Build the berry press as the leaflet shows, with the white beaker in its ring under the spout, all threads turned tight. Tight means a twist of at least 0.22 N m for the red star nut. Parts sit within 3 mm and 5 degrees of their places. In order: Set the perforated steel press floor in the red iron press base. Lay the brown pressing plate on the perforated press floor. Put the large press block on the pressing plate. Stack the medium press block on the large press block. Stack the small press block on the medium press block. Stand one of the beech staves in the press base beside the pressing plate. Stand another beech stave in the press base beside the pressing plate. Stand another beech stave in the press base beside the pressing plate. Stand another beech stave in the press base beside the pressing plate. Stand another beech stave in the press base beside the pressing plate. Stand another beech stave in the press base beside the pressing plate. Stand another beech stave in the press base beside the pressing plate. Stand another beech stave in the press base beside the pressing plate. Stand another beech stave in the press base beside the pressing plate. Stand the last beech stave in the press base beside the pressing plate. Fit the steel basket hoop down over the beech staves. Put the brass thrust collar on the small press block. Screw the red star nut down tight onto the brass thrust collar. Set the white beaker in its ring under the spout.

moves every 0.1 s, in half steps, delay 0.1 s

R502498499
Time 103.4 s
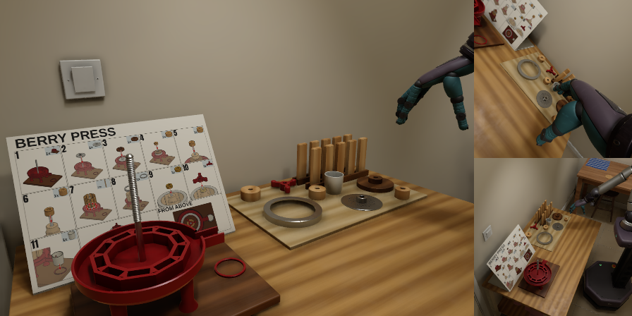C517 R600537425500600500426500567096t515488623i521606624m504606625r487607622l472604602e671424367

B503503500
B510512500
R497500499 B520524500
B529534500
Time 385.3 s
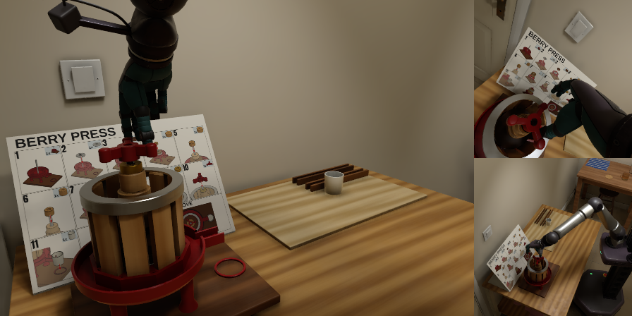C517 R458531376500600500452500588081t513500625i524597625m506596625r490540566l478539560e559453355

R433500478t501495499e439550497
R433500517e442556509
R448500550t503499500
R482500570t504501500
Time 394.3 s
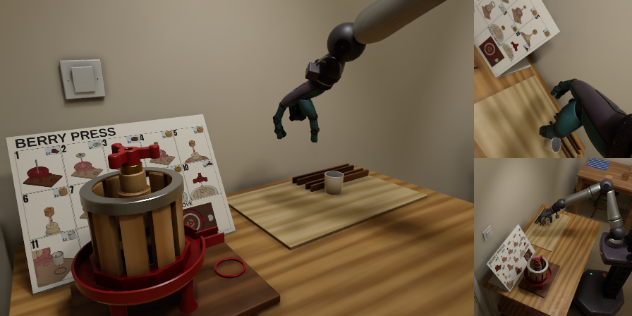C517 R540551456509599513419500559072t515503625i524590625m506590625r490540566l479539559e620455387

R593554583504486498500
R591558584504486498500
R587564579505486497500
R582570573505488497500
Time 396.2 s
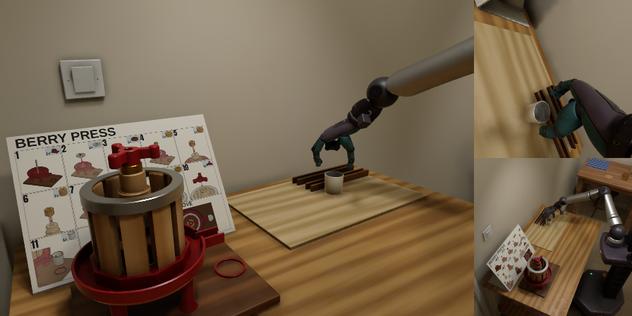C517 R567576481509598518411500547072t515503625i524590625m506590625r490540566l479539559e642487402

R501508497
R502520499500498500500
R502536499
R503546501502498499500
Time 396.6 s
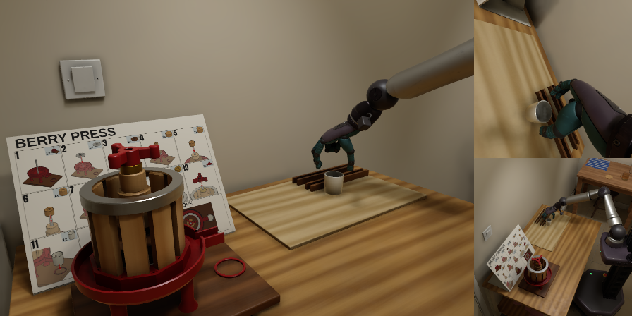C517 R567579481509598518411500546072t515503625i524590625m506590625r490540566l479539559e642489403

R502544499502498499500
R502534499
R501518497
hold
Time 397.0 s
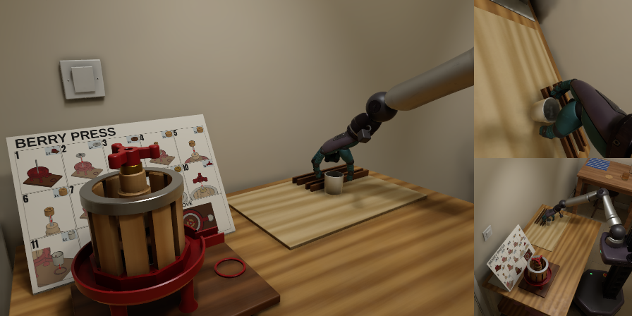C517 R567586481509598518411500545072t515503625i524590625m506590625r490540566l479539559e641493404

hold
hold
Rt500504500i500495500m500495500
hold
Ri500495500m500495500
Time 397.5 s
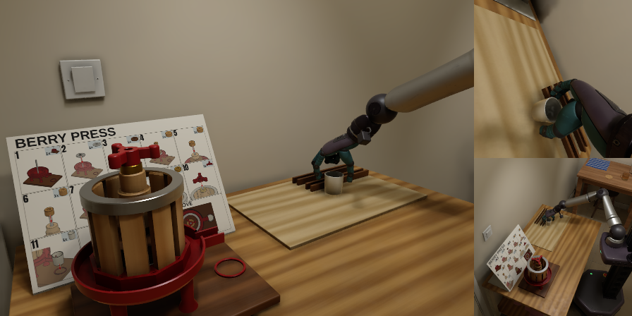C517 R567586481509598519411500545066t515506625i524587625m506587625r490540566l479539559e641493404

Rt500504500i500495500m500495500
Ri500495500m500495500
Rt500504500i500495500m500495500
Rt500504500i500495500m500495500
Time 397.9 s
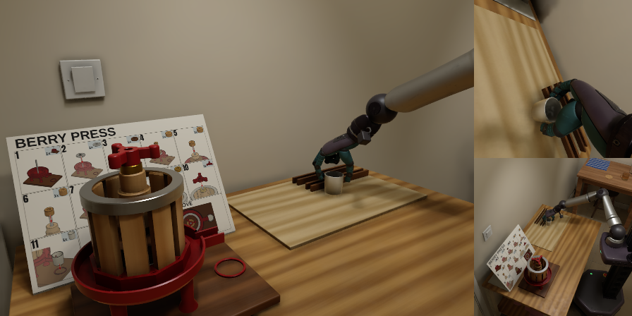C517 R567586481509598519411500545055t515510625i524580625m506580626r490540566l479539559e641493404

Rt500504500i500495500m500495500
Rt500504500i500495500m500495500
Rt500504500i500495500m500495500
Rt500500499i500499500m500499500
Rt500506499i500498499m500498499r500500499
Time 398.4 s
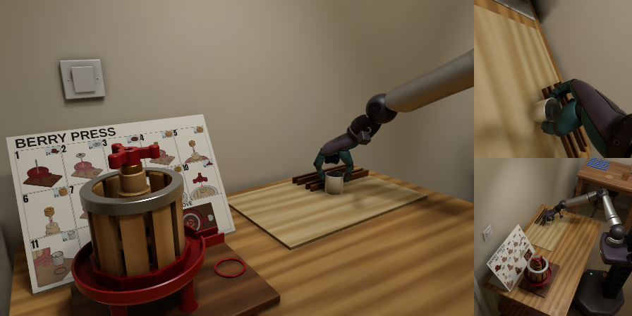C517 R567586481509598519411500545048t515512625i524576626m506576626r490540566l479539559e641493404

Rt500512498i499496499m500496498r500500497l500500498
Rt501516498i499494499m500493498l501500497
R499494498i499493499r500500497
R499484498t501515498i499491499m500492498r500500497l501501497
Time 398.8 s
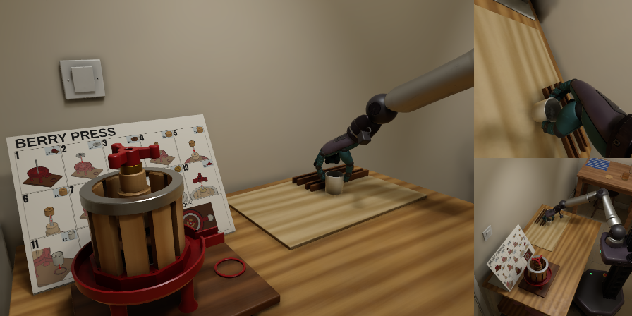C517 R567586481509598519411500545046t515514624i524576625m506576625r490540564l479539557e641493404

R497470495r500500497
R489456481500502500500r500500497l500500498
R474448463500504500500r500500497l500500498
R455450439500508500500
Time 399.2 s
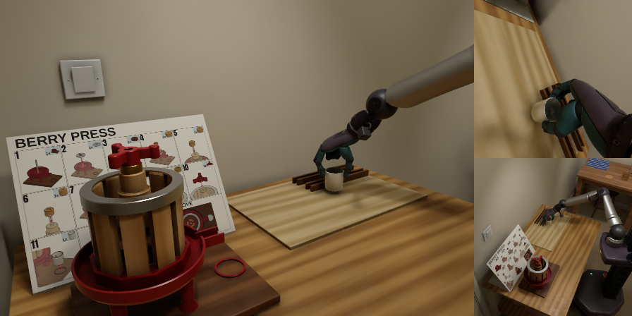C517 R566581479509598518411500546046t515514624i524575625m506575625r491540560l479539555e640487403

R437456416500512500500r500501497l500501498
R427466404500514500500
R425472398500514500500
R425480398500514500500r499501499l500501499
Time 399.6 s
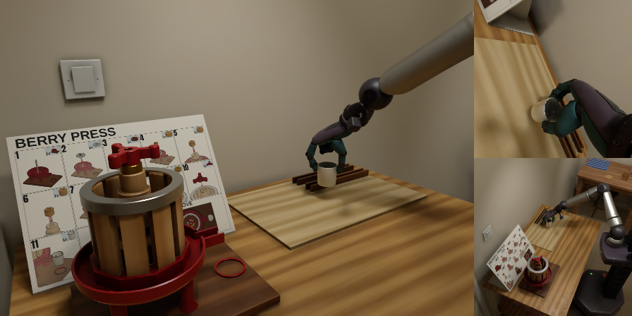C517 R553574463511598518415500552046t515514624i524575625m506575625r491540557l479540552e622466396

R425484400499514498500
R427486404500514500500
R431488406500514500500r500502499l500501499
R431490406500512500500
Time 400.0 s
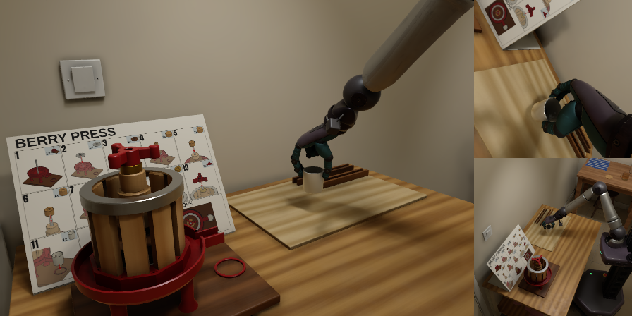C517 R540572446512598516420500559046t515514624i524575625m506575625r490541557l478541551e592451381

R430494405500512500500
R427496404500512500500
R425498400502514499500
R422502397502514499500
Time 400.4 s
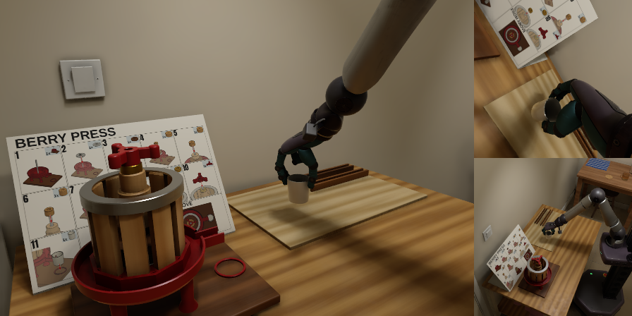C517 R527571429513598515425500566046t515514624i524575625m506575625r490543556l478542551e569448361

R421504395501514497500
R421508395499512498500
R422510397500512500500
R423516399500514500500
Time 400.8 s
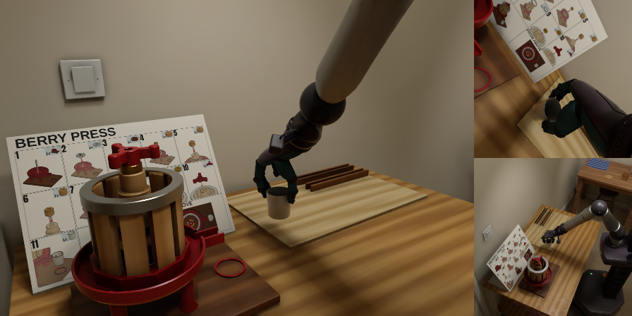C517 R515573413515598514430500571046t515514624i524575625m506575625r490543556l478542551e553452338

R426520402502514499500
R435526411502512499500
R447528428500510500500
R464530450500508500500
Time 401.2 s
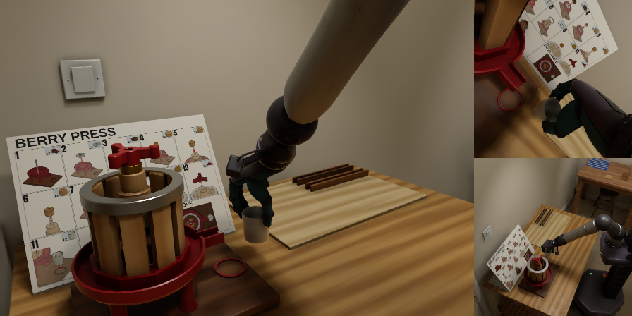C517 R501577395516598513436500577046t515514624i524575625m506575625r490543556l478542551e544460319

R480528472
R492522486
hold
hold
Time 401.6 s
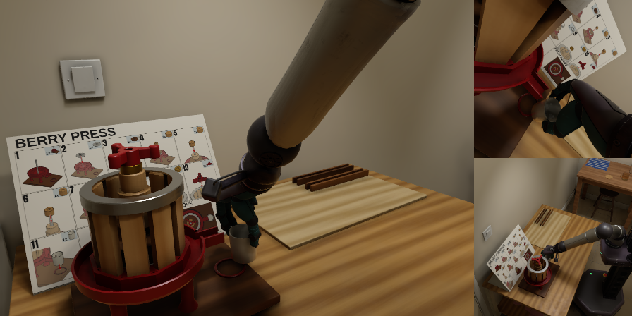C517 R498582391517598513438500578046t515514624i524575625m506575625r490543556l478542551e540465314

hold
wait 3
R505500502
hold
hold
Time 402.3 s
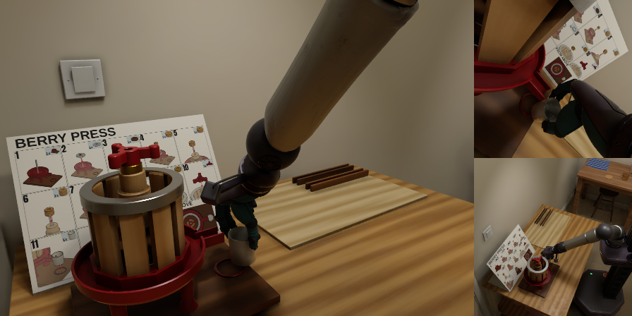C517 R498582391516598513438500578046t515514624i524575625m506575625r490543556l478542551e540465314

R503498501
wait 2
R491500495497500503500
R480504489496500506500
R471504485496500506500
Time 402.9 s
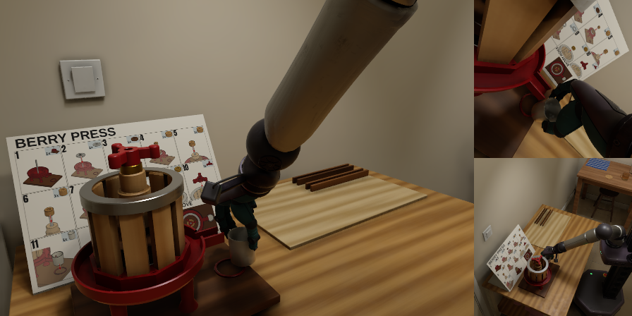C517 R496582390514598512438500578046t515514624i524575625m506575625r490543556l478542551e540465315

R470504483
R478508486499500503500
R488512492
hold
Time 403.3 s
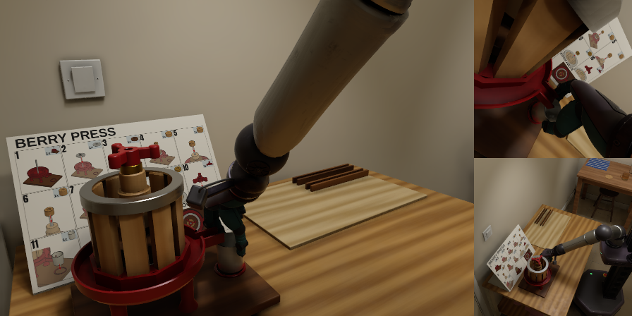C517 R492584388513599511438500578046t515514624i524575625m506575625r490543556l478542551e539467314

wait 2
Rt501511499i500494499m500494499
Rt500504500i500498500m500498500
Rt500499500i500501500m500501500
Rt500497500i500503500m500503500
R504500500t500495500i500505500m500505500
Rt500486500i500516500m500517500r500500503l500498504
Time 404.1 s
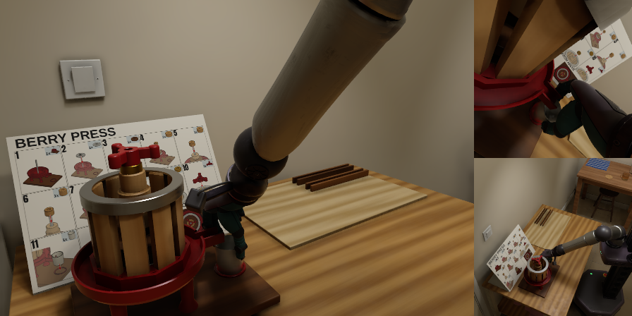C517 R492584388513599511438499578051t515512624i524577625m506577625r490543556l478542551e539468314

Rt500490500i500513500m500514500r500499504l500499503
Rt500494500r500498507l501498506
Rr500499504l500500503
Rt500501500r500501503l500500503
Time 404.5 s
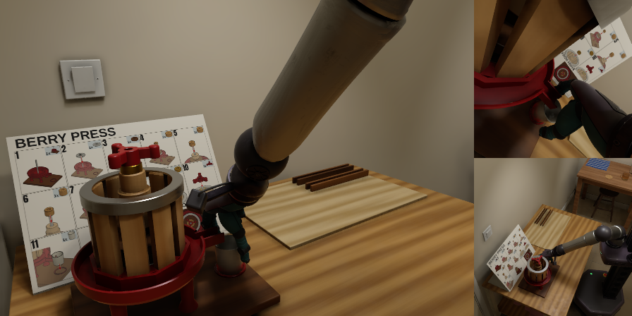C517 R492585388513599511438499578075t515501624i524591625m506591625r490541561l478540556e538468314

R503496501r500500502l500500502
R505484502
R511468506
R526444512r500500502l500500501
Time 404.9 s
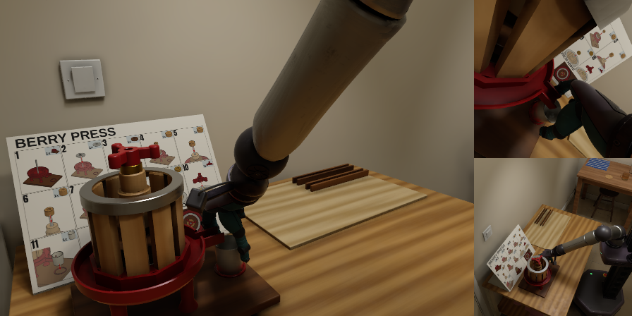C517 R492583389513599511438499578074t515502624i524591625m506592625r490541564l478540558e540466314

R540424521r500500502
R556408527r500499501
R569400530r500499501l501499501
R583400523
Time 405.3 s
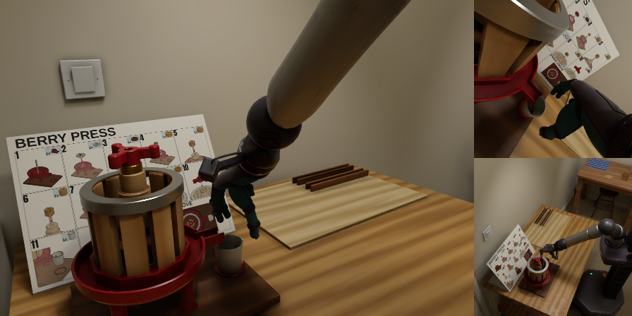C517 R499570392513599511438499578074t515502624i524591625m506592625r490541566l478540559e551453318

R594406514
R604412505
R605418498
R598430497
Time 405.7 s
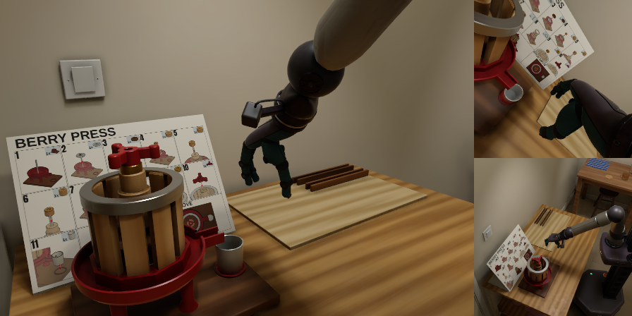C517 R518551394512599511438499578074t515502624i524591625m506592625r490540566l479539560e571440318

R584442497
R565458497
R545470497
R526484499
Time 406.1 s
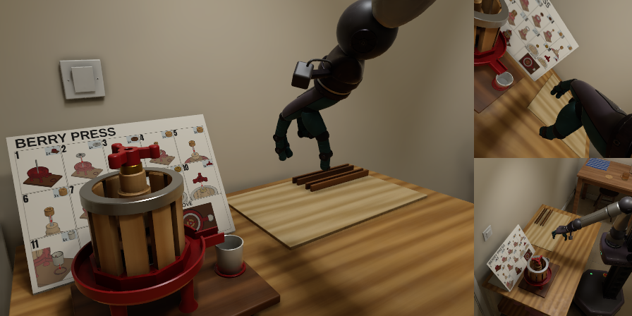C517 R530543394512599511438499578074t515502624i524591625m506592625r490540566l479539560e586434317

hold
hold
hold
hold
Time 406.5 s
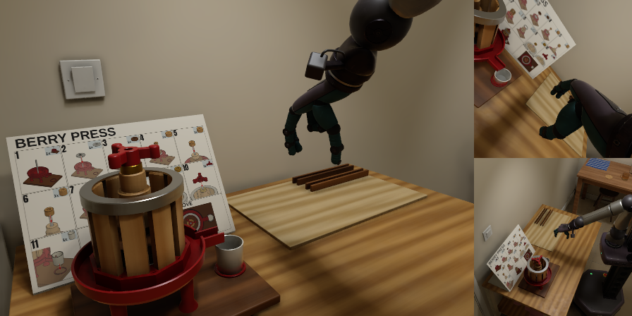C517 R531542394513599511438499578074t515502624i524591625m506592625r490540566l479539560e588434317

hold
hold
hold
hold
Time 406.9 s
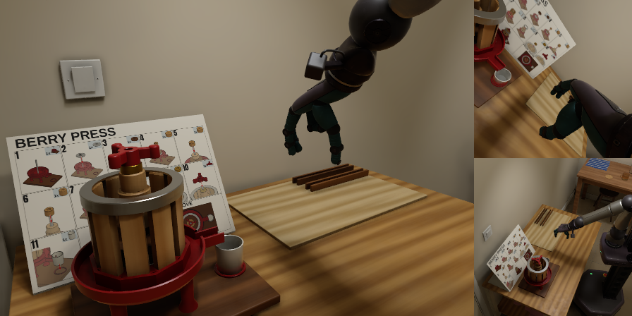C517 R531542394513599511438499578074t515502624i524591625m506592625r490540566l479539560e588434317

hold
hold
hold
hold
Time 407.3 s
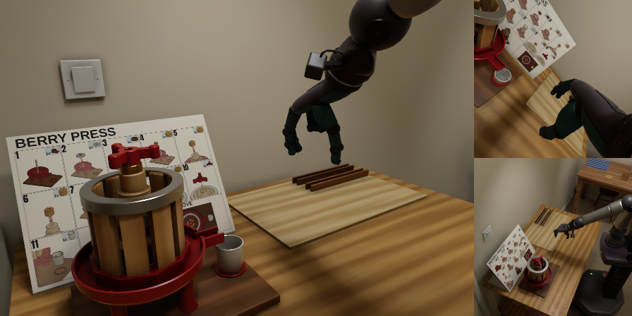C517 R531542394513599511438499578074t515502624i524591625m506592625r490540566l479539560e588434317

done
